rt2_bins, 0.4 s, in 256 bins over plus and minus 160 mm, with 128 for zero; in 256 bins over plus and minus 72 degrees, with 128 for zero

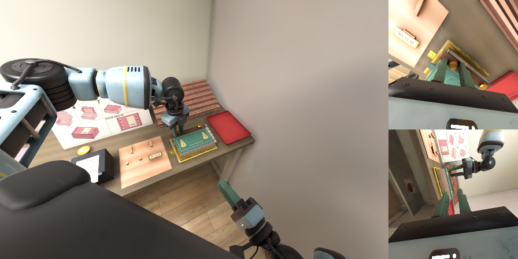R 373 3 90, 56 83 -1, -1 1 100, 22. L 539 245 77, 1 0 -100, 96 -29 0, 29. Base. Head 22 47. Camera 200 30 515, 63 25 -73, 37 -93 0

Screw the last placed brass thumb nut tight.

0 128 128 128 128 128 128 205 128 127 129 127 128 171 255 128 128 128 128 128
